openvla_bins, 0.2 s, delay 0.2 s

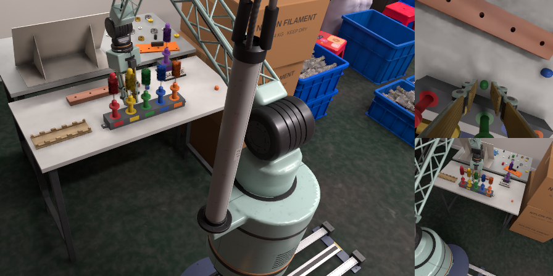R -348 -177 1727, 3 82 58, 64 -46 62, 36. Base. Camera 1858, 11 -74 -67

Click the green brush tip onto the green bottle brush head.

128 128 128 128 128 128 52 128 128 128
